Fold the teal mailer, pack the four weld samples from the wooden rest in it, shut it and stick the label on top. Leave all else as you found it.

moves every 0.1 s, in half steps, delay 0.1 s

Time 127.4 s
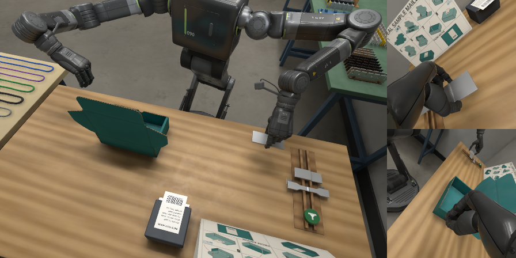C555 R404644401500600501597500476000t513541624i522549625m504550625r488551622l472553609e390621473 L572662350500600500524500597029t515485624i514426625m506455562r490457556l478459551e643591417

L383498515
L385498517e417664404
L383496517e395640407
L381496518e380612413
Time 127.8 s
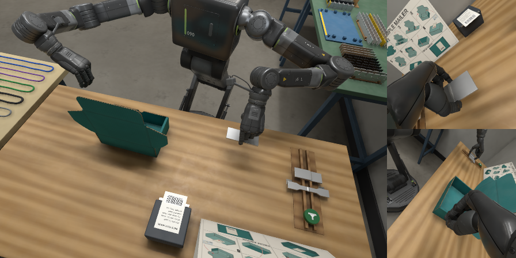C555 R404644400500600501597500476000t513541624i522549625m504550625r488551622l472553609e390621473 L548662353500600500524500597029t515485624i514426625m506455562r490457556l478459551e633623398

L382496520e369586423
L382496520e362562432
L382496520
L383498517498502500500
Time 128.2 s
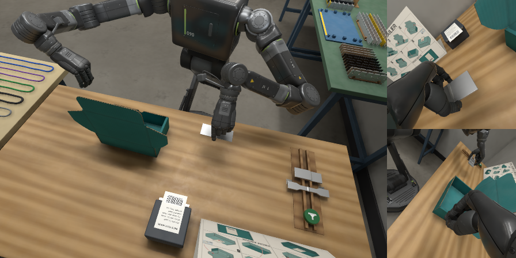C555 R404644400500600501597500476000t513541624i522549625m504550625r488551622l472553609e390621473 L524661356500600500524500597029t515485624i514426625m506455562r490457556l478459551e607641382

L386496519e378506462
Rt500503498 L386494519e386484463
L385496517e391468466
L387500517e392474480
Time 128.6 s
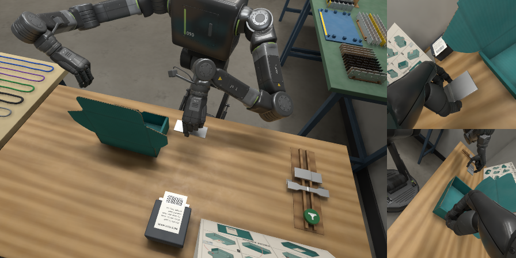C555 R404644400500600501597500476000t513540623i522549625m504550625r488551622l472553609e390621473 L500661359500600500525500597029t515485624i514426625m506455562r490457556l478459551e581643373

L389502517500502502500t500477496i504524494l500499500e392486494
L391504516e392496506
L395508514e401496511
Rt501504499 L395512514e405482513
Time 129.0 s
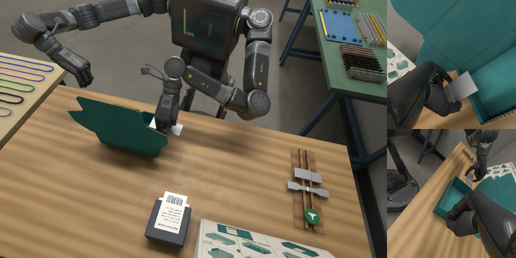C555 R404644400500600501597500476000t513540623i522549625m504550625r488551622l472553609e390622473 L477662362500600500526500597029t514485624i515426625m506455562r490457556l478458551e559640371

L403514511e418462507
L412514510e426454508
L436508506e445468509
L470502504t502475495i503523494
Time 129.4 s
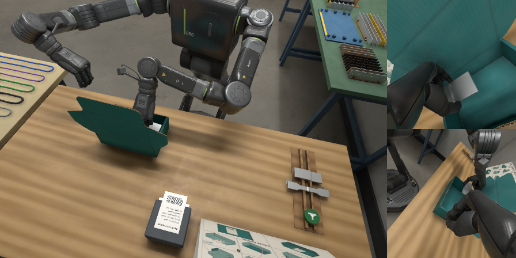C555 R404644400500600501597500476000t513540623i522549625m504550625r488551622l472553609e390621473 L457665365501600500526500597030t513486624i515427625m506455562r490457556l478458551e541634373

hold
hold
hold
L504498499500500500500
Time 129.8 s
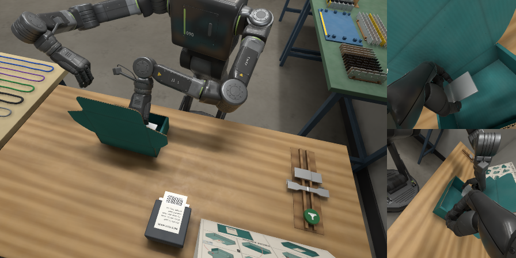C555 R404644400500600501597500476000t513540623i522549625m504550625r488551622l472553609e390621473 L455666365500600500526500597030t513485624i515427625m506455562r490457556l478458551e538632374

L502498502
L502514502
L502544502t503475495
L504572501
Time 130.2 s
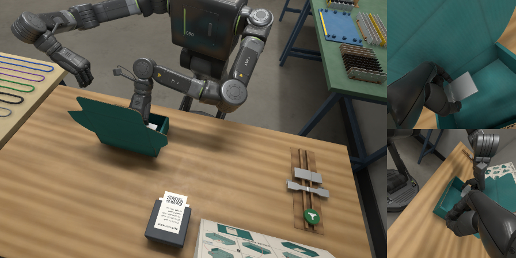C555 R404644401500600500597500476000t513540623i522549625m504550625r488551622l472553609e390621473 L454668365500600500526500597030t513485624i515427625m506455562r490457556l478458551e538633374

L502580502
L502572502
L502554502e501520508
L502536502
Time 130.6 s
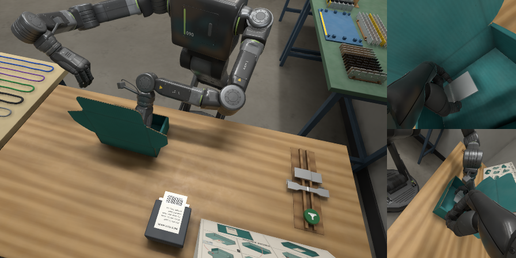C555 R404644400500600501597500476000t513540623i522549625m504550625r488551622l472553609e390621473 L454684365500600500526500597030t514485624i515427625m506455562r490457556l478458551e540641377

L502526500
L504518501
hold
hold
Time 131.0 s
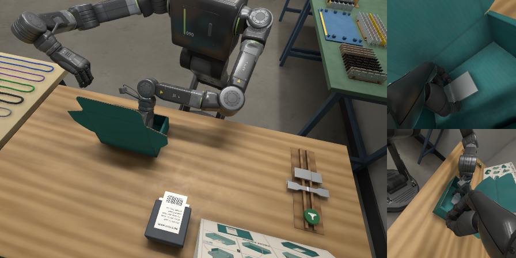C555 R404644400500600501597500476000t513540623i522549625m504550625r488551622l472553609e390621473 L454689365500600500526500597030t514485624i515427625m506455562r490457556l478458551e540643378

Lt504475495
hold
hold
hold
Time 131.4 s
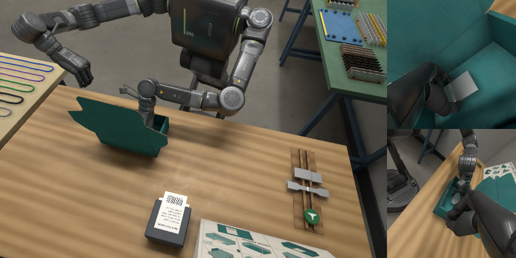C555 R404644400500600501597500476000t513540623i522549625m504550625r488551622l472553609e390621473 L454689365500600500526500597030t516485624i515427625m506455562r490457556l478458551e540643378

L504498501
L506498501
hold
Lt501475495
hold
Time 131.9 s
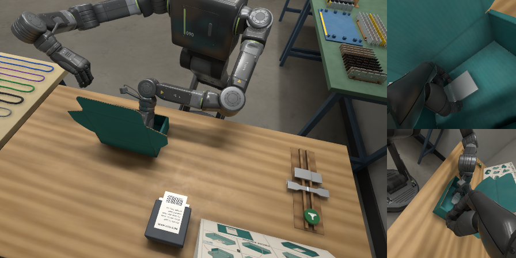C555 R404644400500600501597500476000t513540623i522549625m504550625r488551622l472553609e390621473 L455689365500600500526500597030t516485624i515427625m506455562r490457556l478458551e541643377

hold
L502500502t500485498i502514497
Lt500497500i500502500
Lt500501500i500499500
Lt500501500i500498500
Lt500502500i500498500
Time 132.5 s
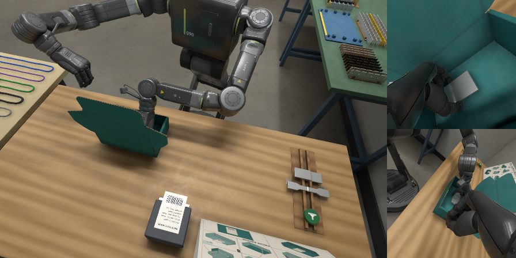C555 R404644401500600501597500476000t513540623i522549625m504550625r488551622l472553609e390621473 L455689365500600500526500597032t516487624i515425625m506455562r490457556l478458551e541643377

Lt500502500i500497500
Rt501504499 Lt500507500i500490500m500501503r500502502l500501502
Lt500509500i500486500m500501506r500501504l500501503
Lt500509500i501486500r500502507l501502505
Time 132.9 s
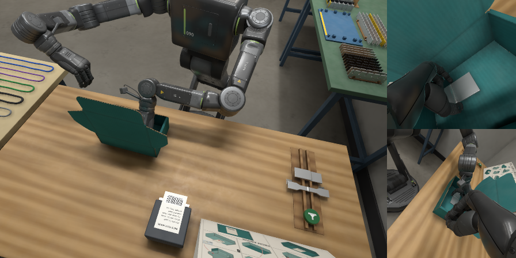C555 R404644400500600501597500476000t513540623i522549625m504550625r488551622l472553609e390621473 L455689365500600500526500597038t516491624i515420625m506456564r490458557l478458552e541643377

Li501490500m500500506l500501503
L502484500t499503500m500500506r500500504l501502504
L502450502t500499500i500501500m500500506r500501504l501501504
L502416502t500488500i500512500m500500502r500501502l501501502
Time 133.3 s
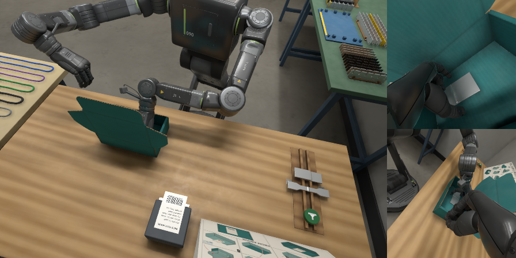C555 R404644400500600501597500476000t514541623i522549625m504550625r488551622l472553609e390621473 L455687365500600500526500597051t515498624i516408625m506456572r490459563l478461557e541643377

L504396501t500499500i499502500m500500501r500501502l500500502e490450483
L514394500t500499500i500502500e497448480
L540406495t500502500e521448473
L570430493i500501500e554448465
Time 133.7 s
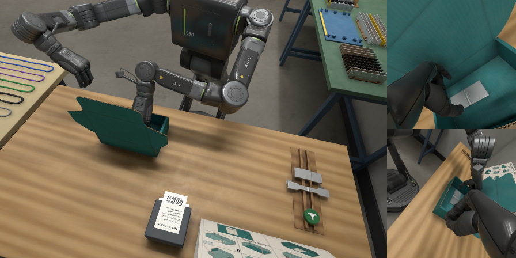C555 R404644401500600500597500476000t514541623i522549625m504550625r488551622l472553609e390621473 L456668365500600500526500597044t515494625i515413625m506456574r490460566l479461559e540634374

L597458489e582468467
L615480487t500497500i500503500e602490474
Ri500501500 L621492484t500496500i500505500e611502483
L621496482t499500500i500501500e614504493
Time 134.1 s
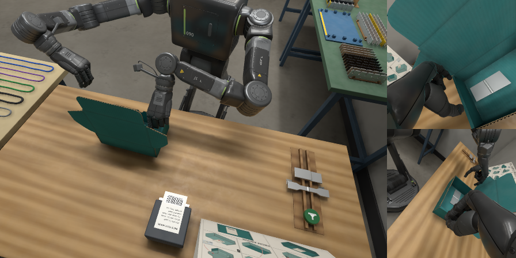C555 R404644400500600501597500476000t514541623i522549625m504550625r488551622l472553609e390622473 L476660362500600499526501597041t515492625i515415625m506456574r490460566l478461560e556628368

L618498478t500499500i500503500e619500500
L618498476t500499500i500499500e622498510
L618500474e623490518
L617502470i500499500
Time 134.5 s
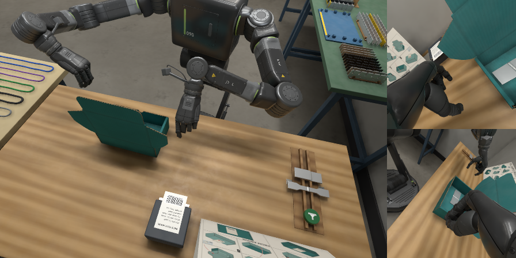C555 R404644400500600500597500476000t513540623i522549625m504550625r488551622l472553609e390621473 L500659358500600500526501597039t515490625i515417625m506456574r490460566l478461560e580628368

L617504470502498498500
L617500470
L617500470500498500500
Ri501502500 L617500470
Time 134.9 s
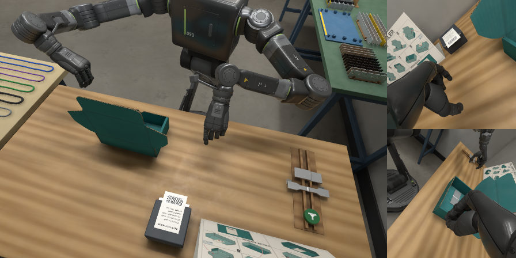C555 R404644400500600501597500476000t513540623i522549625m504550625r488551622l472553609e390622473 L524660352500600500525500597038t515490625i515417625m506456574r490460566l478461560e606625375

L615502473
L615502471
Ri500502500 L615500471
L615500471
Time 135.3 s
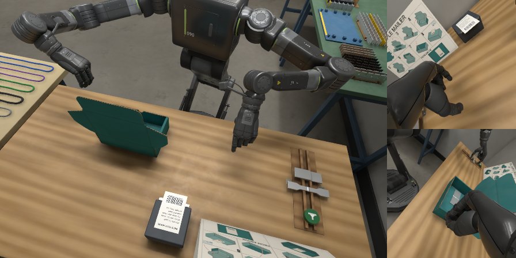C555 R404644400500600501597500476000t514540623i522549625m504550625r488551622l472553609e390622473 L548661345500600500525500597038t515490625i515417625m506456574r490460566l478461560e628618390

L613500471
L613500471500498500500
L615500471
L615502471
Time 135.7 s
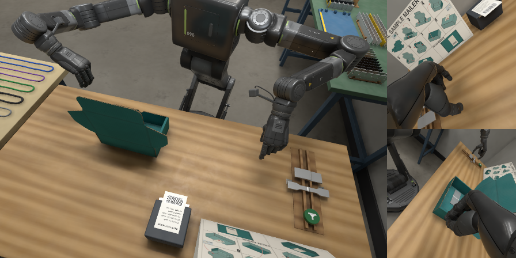C555 R404644400500600501597500476000t514540623i522549625m504550625r488551622l472553609e390622473 L571661339500600500524500597038t515490625i515417625m506456574r490460566l478461560e641608407

L615502471e524472557
L615502471e516480546
L611500471e511480537
L613506473
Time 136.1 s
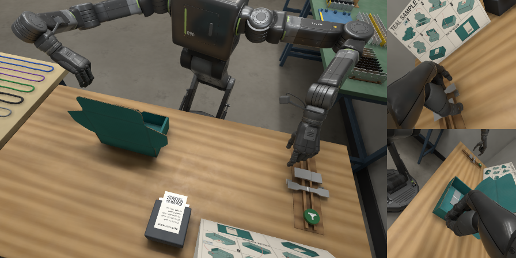C555 R404644401500600500597500476000t514540623i522549625m504550625r488551622l472553609e390621473 L595662333500600500524500597038t515490625i515417625m506456574r490460566l478461560e646601419

L611512471
Rt500504499 L600526475500498498500
L576548482
L547554488
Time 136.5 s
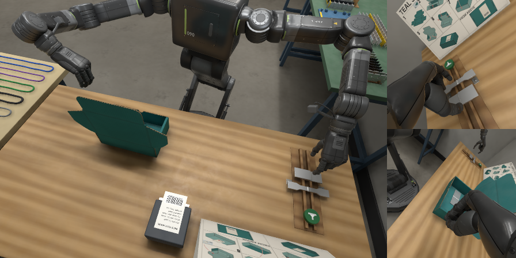C555 R404644401500600500597500476000t513540623i522549625m504550625r488551622l472553609e390622473 L617666328500600500523500597038t515490625i515417625m506456574r490460566l478461560e646599423

L520532495
L504508499
hold
hold
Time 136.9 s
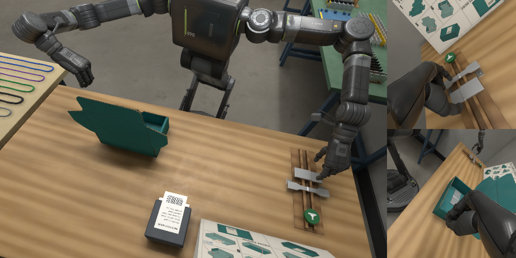C555 R404644400500600501597500476000t513541623i522549625m504550625r488551622l472553609e390622473 L621672326500600500523500597038t515490625i515417625m506456574r490460566l478461560e646600421

hold
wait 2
L494496501
hold
hold
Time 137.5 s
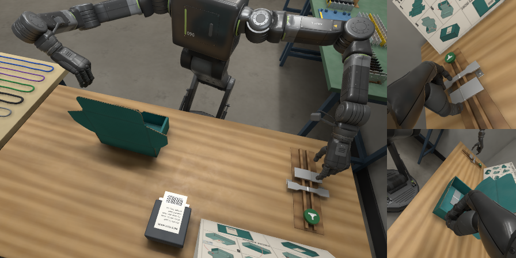C555 R404644400500600501597500476000t513541623i522549625m504550625r488551622l472553609e390622473 L621672326500600500523500597038t515490625i515417625m506456574r490460566l478461560e646600421

L498498500
hold
hold
L496524501
L494548499
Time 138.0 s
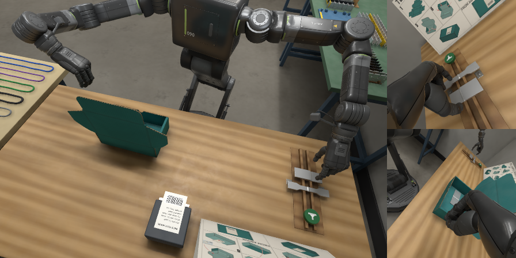C555 R404644400500600501597500476000t513541623i522549625m504550625r488551622l472553609e390622473 L620672326500600500523500597038t515490625i515417625m506456574r490460566l478461560e646600421

L494558499
L496546499498498500500
L496536501
L498528500
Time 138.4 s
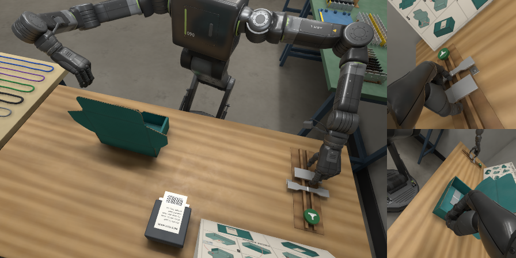C555 R404644400500600501597500476000t513541623i522549625m504550625r488551622l472553609e390622473 L619684326500600500522500597038t515490625i515417625m506456574r490460566l478461560e645602418

L498516500500500500500
hold
L498498502
Lt500498500i500503500
Lt500492500i500509500
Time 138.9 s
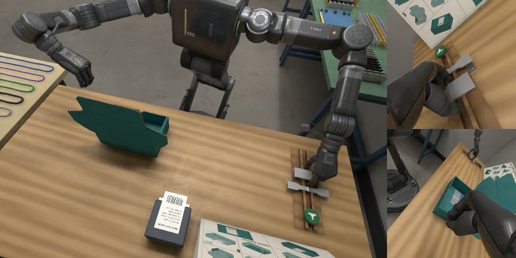C555 R404644400500600501597500476000t513541623i522549625m504550625r488551622l472553609e390622473 L619687326500600500522500597038t515490625i515417625m506456574r490460566l478461560e645603416

Lt500489500i500512500
Lt500489500i500512500
Lt500490500i500512500
Lt500497500i500506500
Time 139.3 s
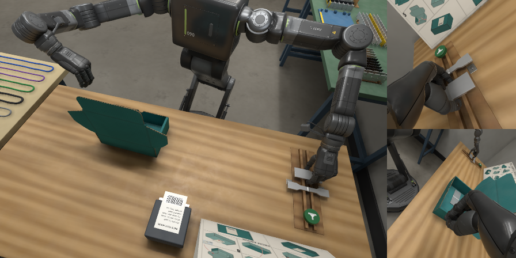C555 R404644400500600501597500476000t513541623i522549625m504550625r488551622l472553609e390622473 L619687326500600500522500597024t515481625i515427625m506456574r490460566l478461560e645603416

Lt501495498i501507498m500500499r500500499l500500499
Lt501487497i502514496m500500497r500500497l501500497
Lt502480495i503518494
Li502517495m500500497r500500497
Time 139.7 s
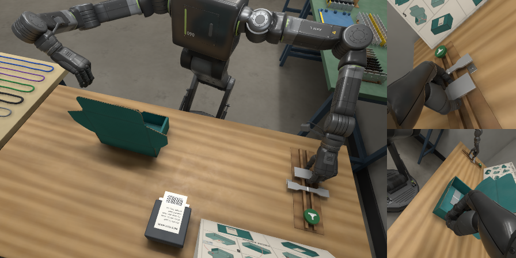C555 R404644400500600501597500476000t513541623i522549625m504550625r488551622l472553609e390622473 L619687326500600500522500597022t515480624i515430625m506456573r490460565l479461559e645603416

Lt501478495i502519495m500500497r500500497l501499497
Lm500500497
Lm500500497r500500497
Lt502480495m500500497r500500497l500500498
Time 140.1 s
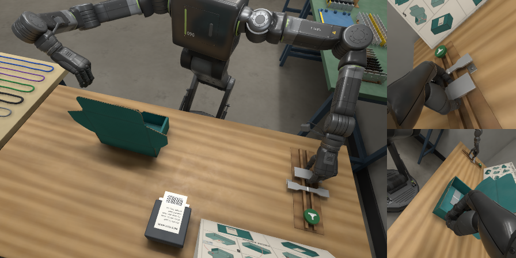C555 R404644400500600501597500476000t513541623i522549625m504550625r488551622l472553609e390622473 L619687326500600500522500597021t515479624i515430625m506456569r490460561l479460555e645603416

L498488500
L498472500m500500497r500499497l500500498
L496450503
L492428503
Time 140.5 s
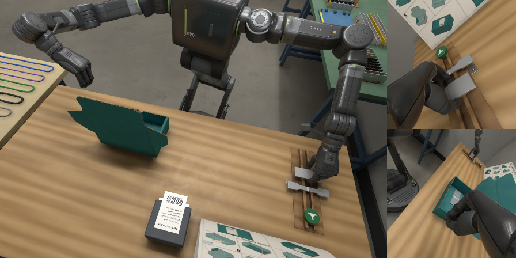C555 R404644400500600501597500476000t513541623i522549625m504550625r488551622l472553609e390622473 L619685326500600500522500597021t515479624i515430625m506456566r491460558l479460553e645602417

L483412506i503520494m500499498r499499499l500499499
Rt501504499 L465406511e507492523
L440422518
L412450524500502500500r500498499l500499499
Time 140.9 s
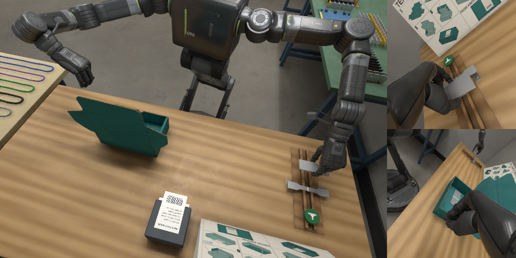C555 R404644400500600501597500476000t513541623i522549625m504550625r488551622l472553609e390622473 L616669327500600500522500597021t515479624i516430625m506456563r490459557l479459551e646599421

L395478528
L385492529
L385496531
L387496531
